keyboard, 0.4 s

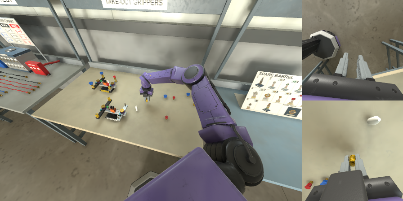R -33 615 553, 0 100 0, -97 0 25, 17. L -522 448 -32, 0 100 0, -72 0 70, 26. Base. Head -30 48. Camera 669, 0 75 66, 100 0 0

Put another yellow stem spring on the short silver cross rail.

R> a68 r43 s31 x17
